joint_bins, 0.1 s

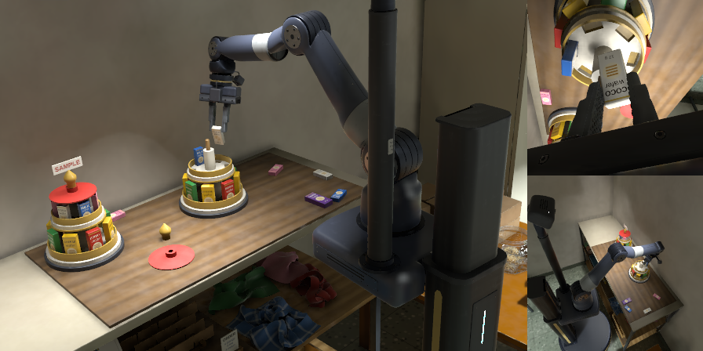R joints -8 50 49 15 86 -121, 615 140 240, -12 25 -96, -80 -59 -6, 27. Torso joints 588. Base. Camera -922 1008 890, 76 -50 -42, -57 -82 -6

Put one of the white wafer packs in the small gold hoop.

132 140 115 139 136 124 51 128 128 128 128
